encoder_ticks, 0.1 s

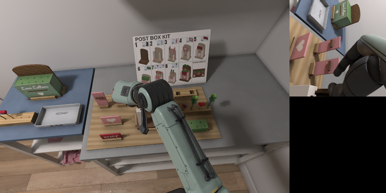R joints -10 5 105 11 -64 -54, 631 127 1005, 40 -24 -88, 58 81 5, 7, tips 20 38 147, 21 74 149, 8 52 89, -13 48 79. Torso joints 815. Base. Camera 283 143 1506, 56 -12 -82, -28 -96 -5
1931,2106,3247,2173,1315,1439,7,20,38,147,21,74,149,8,52,89,-13,48,79,815,0,0,2048

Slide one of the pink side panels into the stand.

1886,2124,3222,2054,1342,1593,0,20,42,146,22,69,148,8,52,88,-13,48,78,815,0,0,2048
